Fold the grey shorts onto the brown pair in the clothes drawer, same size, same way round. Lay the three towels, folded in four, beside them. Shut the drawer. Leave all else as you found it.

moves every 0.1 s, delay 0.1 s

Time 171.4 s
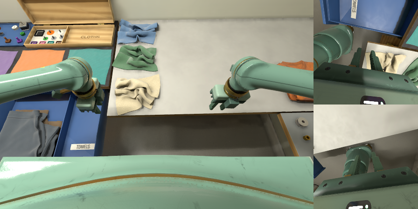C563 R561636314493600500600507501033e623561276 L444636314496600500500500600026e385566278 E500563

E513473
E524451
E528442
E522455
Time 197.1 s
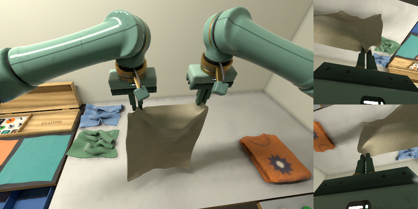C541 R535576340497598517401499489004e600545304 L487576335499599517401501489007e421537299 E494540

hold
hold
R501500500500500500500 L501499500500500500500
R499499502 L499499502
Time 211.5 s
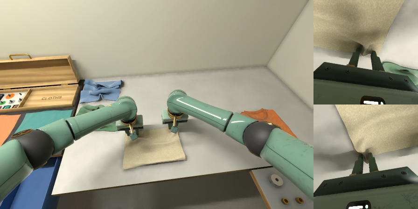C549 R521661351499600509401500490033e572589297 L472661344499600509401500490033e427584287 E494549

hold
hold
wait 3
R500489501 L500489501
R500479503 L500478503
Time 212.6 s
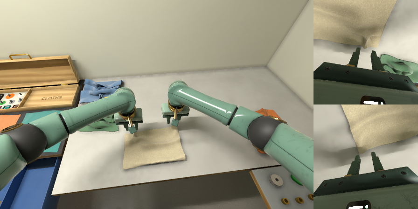C549 R520649353499600509401499490033e574585300 L472649345499600509401500490033e423579289 E494549

R500486501 L499486502
L500495500
R500500500
hold
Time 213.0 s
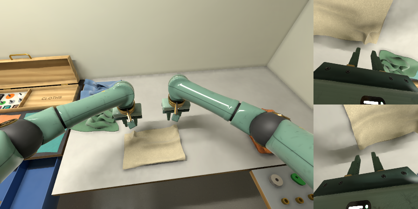C549 R520645354499600509401499490033e575583300 L472645346499600509401500490033e423578290 E494549

hold
R500499499 B503501493
B508503480
B514505467
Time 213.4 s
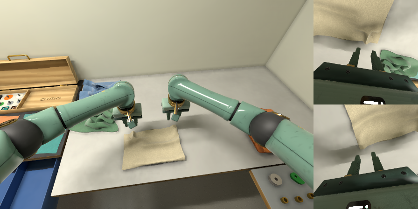C549 R520645354499600509401500490033e575583301 L472645346499600509401500490033e423578291 E494549

B518506458
B520507452
B521507450
B519506454
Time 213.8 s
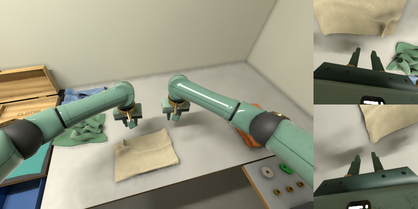C549 R520645354499600509401500490033e575583300 L472645346499600509401500490033e423578290 E494549

B515505462
B510504475
B506502488
hold
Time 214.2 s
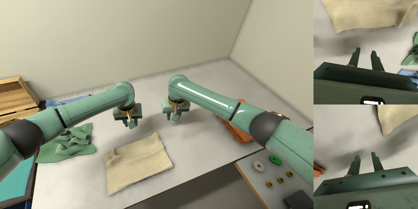C549 R520645353499600509401499490033e575583300 L472645346499600508401500490033e423578290 E494549

hold
hold
R501499478500499500500 L500498499499507500504
R501498458500497500504 L500497498499513500500
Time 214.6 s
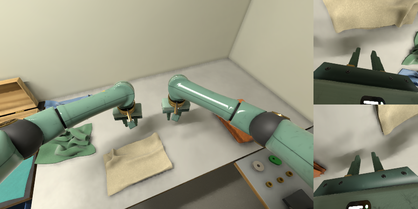C549 R520645350499600509401499489033e577584299 L472645346500600508400500494036e423578290 E494549

R499498451500497500500 L500497497499516499500
R495499454499497500500 L500498495498516499500
R491501458499497500500 L500499495498516499500
R487501461499497500500 L500500495498516499500
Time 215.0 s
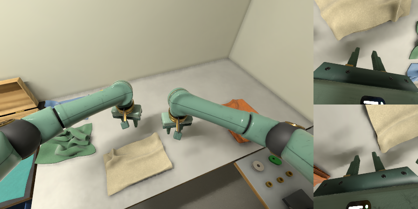C549 R519644331498600509401499485037e585588294 L472644344502600505402501518037e421577290 E494549

R484501463499497499500 L500500493498516500500
R482502466499497499503 L500500492499515500500
R479503468499497500500 L499501492499516499500
R478503471499497500497 L500502492498516499504
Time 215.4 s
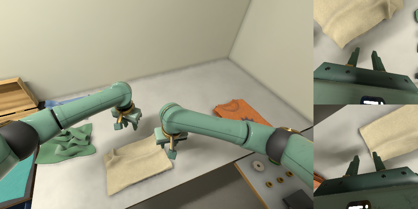C549 R510646314498600508402500480040e582591293 L472645341504600502410503544037e420578289 E494549

R477503474500497500500 L500503491498516500500
R476504477500497500500 L500504491498515500500
R476505480499497500500 L500505491498515499500
R476506482499497500500 L500506491498516499500
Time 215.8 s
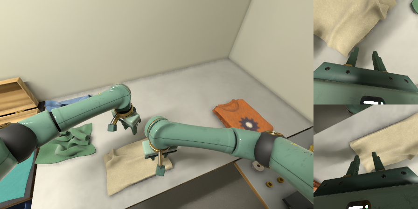C549 R501647306498600507403500476037e574594292 L472646338505600498421505561041e419579288 E494549

R477507484500497500500 L500507492499516499500
R479507486500497500504 L500507493499516500500
R481507488500497500500 L500508493498516500500
R482508490500497500500 L500509493498515499500
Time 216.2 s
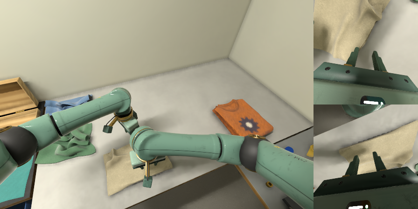C549 R491650300498600507404500472041e565597290 L472650334505600495438507578041e419581287 E494549

R484509492500497500500 L500511494499515499500
R487510494500497501500 L500512496499516500505
R492511496500496501500 L501513497498516500500
R496510498500497500503 L501512498498514499500
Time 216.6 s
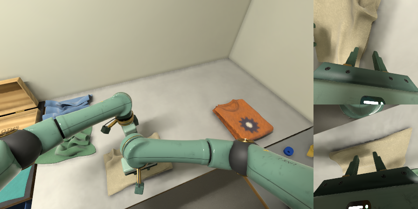C549 R486655297498600507406500467041e560598288 L472655333504600491459510591046e422583286 E494549

R498506499 L500507498499509499497
R498501499500499500496 L500502499
hold
hold
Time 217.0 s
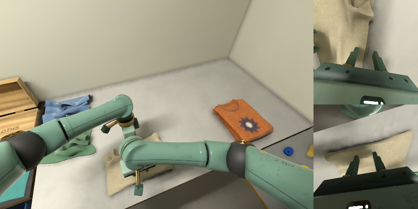C549 R485657297498600507406500465040e559599288 L472657332504599490466511594043e423584286 E494549

R501500500
hold
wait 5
R500499501
hold
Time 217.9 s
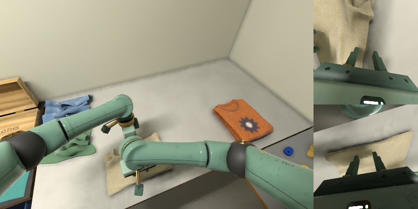C549 R485657297498600507406500465040e559599288 L472657332504599490466511593043e423584286 E494549

hold
hold
R501505499 L500504499
R501510499 L500508499
R500512498 L501510498
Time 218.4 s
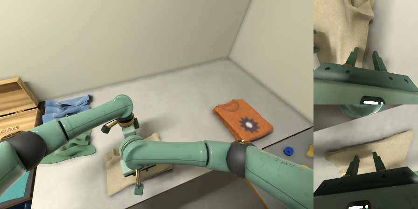C549 R485658297498600507406500465040e559599287 L472658332504599490466511593043e424585286 E494549

R500511499 L501510498
R500511499 L500511499
R501510499 L500510499
R501506499
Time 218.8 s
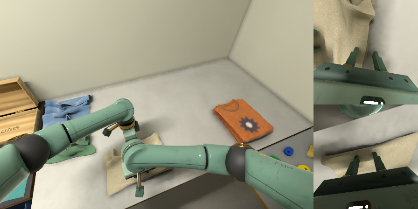C549 R485663297498600507406500465040e558600286 L472663332504599490466511593043e426587285 E494549

L500501499
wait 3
L500501500
hold
hold
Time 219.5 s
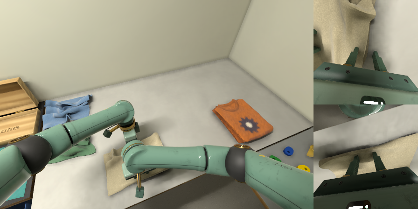C549 R485663297497600507406500465040e558601286 L472664332504599490466511593043e426587285 E494549

R501502499500501500495 L501501499500500500495
R501501499500501500490 L501501498499500500490
L501501497
R501501500500500500496 L501501497499500500496
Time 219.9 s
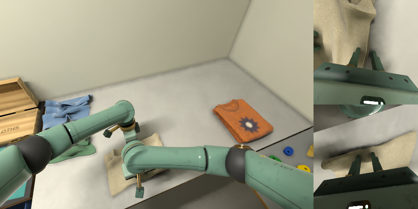C549 R485663296497600507406500466030e558601286 L473664331504599489466512593032e426587285 E494549

L501501497499500500500
R501501500500500500495 L501501498498500499495
L501501497498500499500
R501501500500500499495 L500501497498500499495
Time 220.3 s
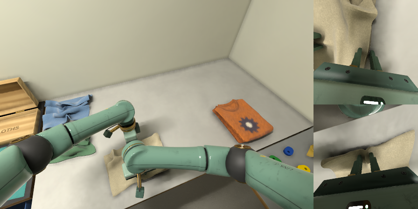C549 R485664297497600507406500466017e559601286 L473664330505599486467515593020e426587285 E494549

L500501497497500499500
R501501499500500500495 L501501497497500499495
L501501497497500499500
R501501500500500500496 L501501497496500499494
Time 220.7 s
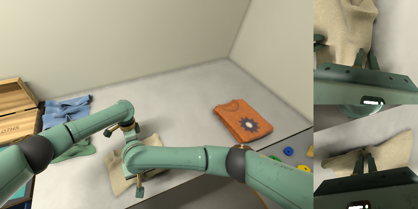C549 R485664296497600507406500466012e559601286 L473664329507598482467519592016e427587285 E494549

L501501496495500498500
L501501496495500498500
hold
hold
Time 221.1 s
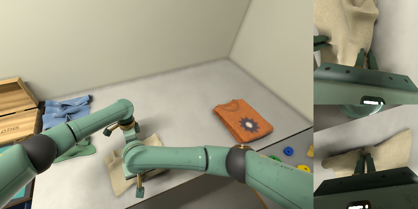C549 R485664297497600507406500466008e559601286 L474664328509597476467525591011e429587286 E494549

hold
R500500500500500500495 L500501499499500500494
L500501500499500500494
L500501500500500500495
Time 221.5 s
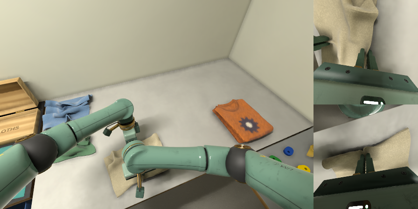C549 R485664297497600507406500466004e559601286 L474663328509596475468526591007e429587286 E494549

R501501500
hold
hold
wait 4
R500494500 L500497500
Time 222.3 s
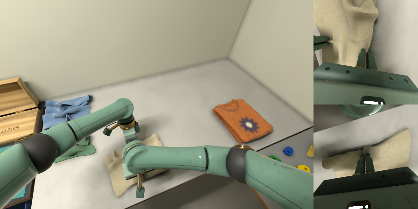C549 R485664297497600507406499466004e559601286 L474663328509596475468526591007e429587286 E494549

R500488500 L500490500
R500485500 L499487500
R500485500 L500485500
R500484500 L500484500
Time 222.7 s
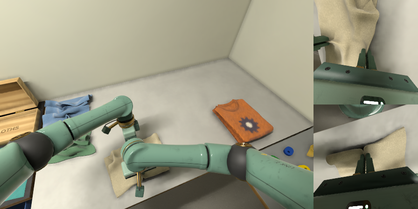C549 R485658296497600507406499466004e559599287 L474658328509597476468526591004e426585286 E494549

R500485500 L500485500
R500491499 L500491500500499500490
hold
L500499499
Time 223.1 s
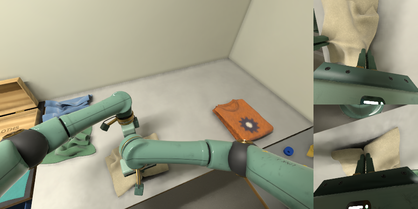C549 R485654296497600507406500466004e559598288 L474654328509597476467526591004e424583287 E494549

hold
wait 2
R500495500 L500495500495500498500
R500490500 L500490501490500497500
R500488500 L500488501489500496500
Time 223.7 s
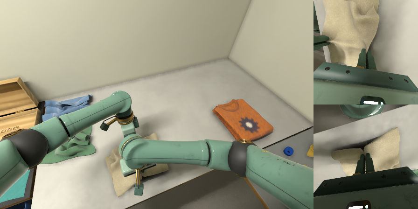C549 R485652296497600507406500466004e560598289 L474652328511595471467531589004e426582288 E494549

R501488500 L500488500489500496500
R500488500 L500488500489500496500
R500489499 L500489501490501497500
R500493500 L500493500494501498500
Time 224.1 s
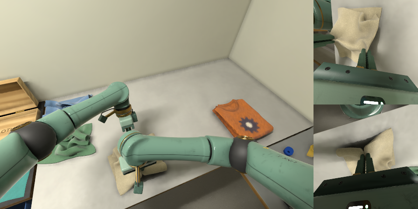C549 R485647296497600507406499466004e560596291 L474648328516589456470546583004e433579292 E494549

hold
hold
hold
R500500499
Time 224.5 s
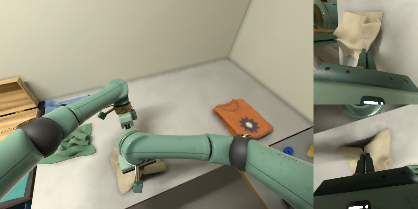C549 R486646297497600507406500466004e560596291 L474646329517587453471550582004e433579292 E494549

L501500500499500500500
L500500500
L500500500
hold
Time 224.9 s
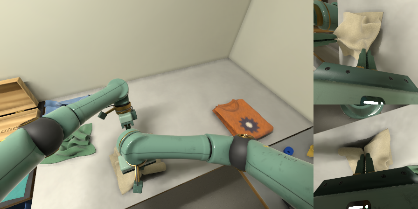C549 R485646296497600507406500466004e559596291 L474647329517587453471550581004e434578292 E494549

hold
R500491500 L500491500503500501500
R500483500 L500482500505500502500
R500480499 L499479500506500502500
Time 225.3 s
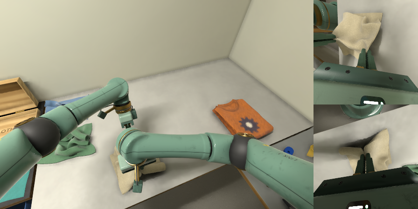C549 R485643296497600507406499466004e559594293 L474643329515589457470546584004e429578292 E494549

R500480499 L500480499506500502500
R501480499 L500480499506500502500
R500479500 L500479500506500502500
R500480500 L500480500506500502500
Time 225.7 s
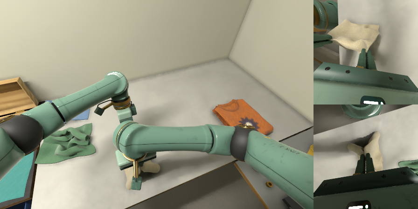C549 R486634296497600507406500466004e559590297 L473634329512593466468536588004e422575292 E494549

R500480499500499499500e497489508 L500480500506499502500
R503479501500496499500 L499479500505496502500
R505477503500494500500 L498477500503494502500
R506478504499493500500 L497477500502493501500
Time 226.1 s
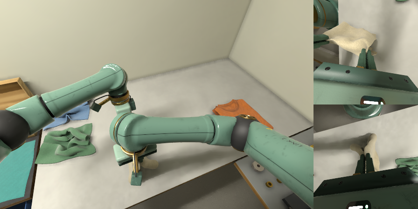C549 R487624297497600507408500460004e559584301 L473624329511596474462528588003e416570292 E494549

R506479505500491500500 L498478501503492501500
R508485508500489499500 L497485502502489501500
R511492510500487499500e511500501 L497492502500487501500
R513496512500486500500 L498496503499486500500
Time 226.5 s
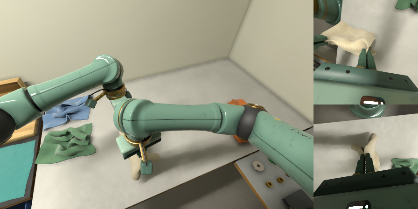C549 R490618301496600506415500447004e563580304 L472619330513597478449526582003e412566292 E494549

R512497513500485500500 L498496503500485500500
R511496513500485500500 L498495503500485500500
R511496513500486500500 L498496502500485500500
R511496513500486499500 L499497501500486500500
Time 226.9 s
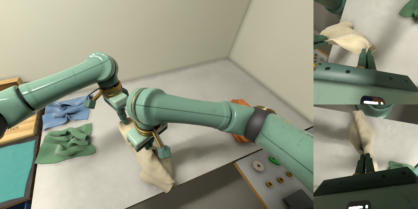C549 R495617306495600505429499430004e568581303 L471617331518597481432526569003e409564291 E494549

R511496514500485499500e508503497 L499496501500486500500
R510496515500485500500 L499496501500485500500
R510496514500486500500 L499496501500485500500
R509496514501486500500 L500496500500486500500
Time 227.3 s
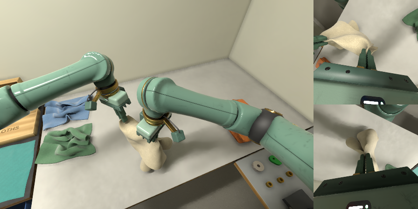C549 R500615313494600503446499416004e572582302 L471616332521597486419526552003e406563290 E494549

R509496515501485500500 L501496500500486500500
R509496515500485500500 L501496500500485500500
R508496515500486499500 L501496500500485500500
R507496516500486499500e500502499 L502496499500486500500
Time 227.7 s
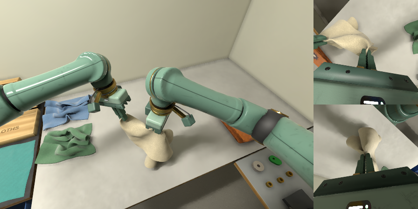C549 R504614321494600502468500405004e574582302 L471614332524597492409526531003e403562289 E494549

R507495516500485500500e500502499 L502496499500486500500
R507496516500485500500e502497502 L502495499500485500500
R507496517501485500500e503492504 L503495499500485500500
R506496516501486500500 L504496499500486500500
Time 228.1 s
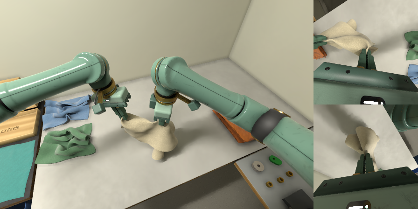C549 R506612327493600501487500401004e574581302 L472612331525597497404526513003e401561288 E494549

R505496516500486500500 L504496499500486500500
R504496516500485500500 L505496499500485500500
R504495515501486500500 L504496499500486500500
R503497509501492500500 L503497499500492500500
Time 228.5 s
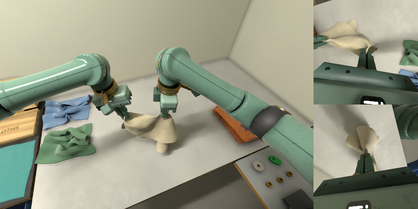C549 R508611334493600499508500400004e573580303 L474611331526597502404526492003e401559288 E494549

hold
Re502497502
hold
L500500500
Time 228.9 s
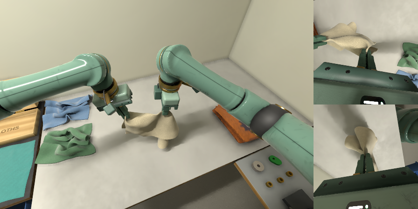C549 R509610335493600500510500400004e574579304 L474610331525597503404526491003e401559288 E494549

hold
hold
hold
R500500499500499500500
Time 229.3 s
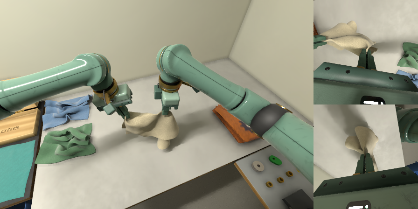C549 R509610335493600500510500401004e574579304 L474611331525597503404526491003e401559288 E494549

hold
hold
hold
hold
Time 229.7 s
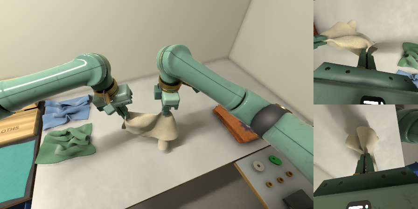C549 R509611335493600499511500401004e574579304 L474611331525597502404526491003e401559288 E494549

R500499500
hold
L500499499500499500500
hold
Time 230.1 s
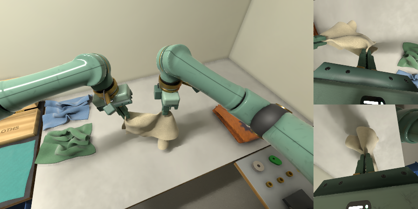C549 R509610335493600499511500401004e574579304 L474611331525597503404526490003e401559288 E494549

hold
hold
hold
hold
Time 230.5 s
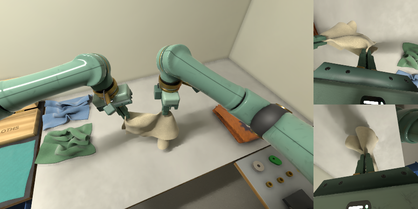C549 R509610335493600500511500401004e573579304 L474610331525597503404526490003e401559288 E494549

hold
hold
hold
hold
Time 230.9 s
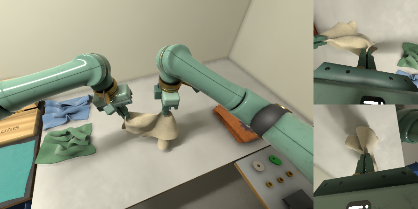C549 R509610335493600500511500401004e574579304 L474610331525597503404526490003e401559288 E494549

R500499499500500500538
hold
hold
hold
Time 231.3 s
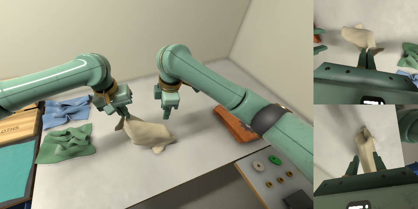C549 R508610335493600499510500401042e574579304 L474610331525597503404526490003e401559288 E494549

hold
hold
L500499500500500500500
R506499500500502501500 L501493500501504502500
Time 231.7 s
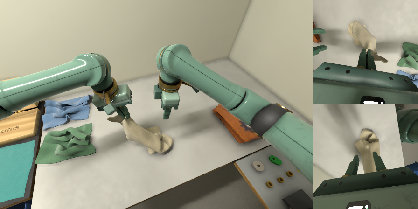C549 R509610335493600499511500401042e574579304 L474610331525597503404526490003e401559288 E494549

R513497501500505502500 L501485500502509504500
R518495501501507503500 L502480500503512505500
R519495501501507503500 L503480501504513506500
R518497500500507502500 L502480502504513506500
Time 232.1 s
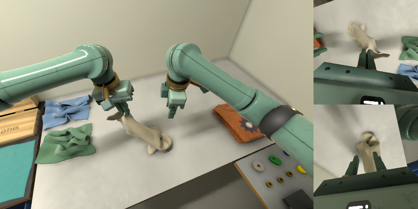C549 R515609335489599501502501400042e581579302 L475603332519598503402519507003e403554291 E494549

R517498500500507502500 L501481503503513506500
R517498500501507503500e516505491 L501481504503513506500
R517499499501507503500 L501481504504513506500
R517500498501508503500 L501482505504513506500
